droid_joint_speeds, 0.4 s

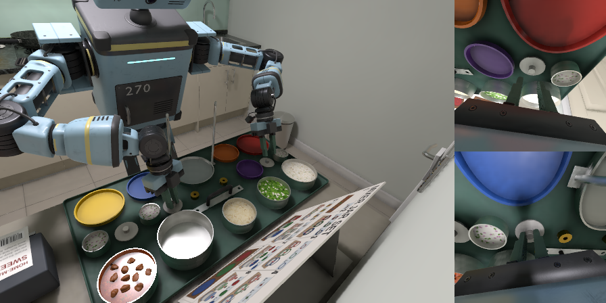R joints 102 35 -95 104 -111 72 -129, 514 -127 25, 22 9 -97, -36 93 1, 15. L joints 100 63 -93 118 56 -62 54, 520 282 61, 49 -8 -87, 17 99 0, 30. Torso joints 451. Base. Camera 953 -313 572, -60 53 -59, 61 79 9

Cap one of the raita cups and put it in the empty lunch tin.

[0.10, 0.02, 0.06, 0.06, 0.11, 0.10, 0.00, 1.00, 0.00, 0.00, 0.00, 0.00, 0.00, 0.00, 0.00, 0.73, 0.000, 0.000, 0.000, 0.000]
